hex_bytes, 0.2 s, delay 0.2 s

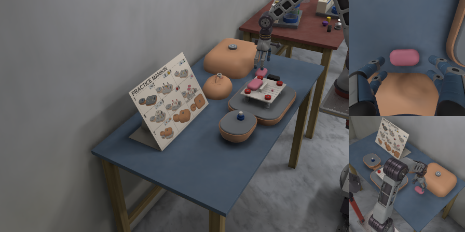R 442 1030 1846, -1 100 0, -49 0 -87, 93, tips 18 -55 146, 18 55 147, -18 55 147, -18 -55 147. Base. Camera 1108, -3 60 80, 100 5 0

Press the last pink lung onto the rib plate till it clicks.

800801818800800800419800800800800800800800800800800800800800800800
